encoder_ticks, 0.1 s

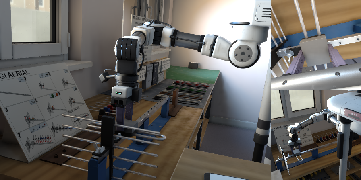R joints 8 98 -96 110 -84 82 100, 562 342 137, -1 0 -100, 1 -100 0, 56. Torso joints 600. Base. Camera 282 1066 410, 32 -92 -21, -94 -34 6
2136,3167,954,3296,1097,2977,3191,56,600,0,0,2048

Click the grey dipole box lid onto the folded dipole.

2137,3168,952,3298,1095,2974,3193,68,599,0,0,2048
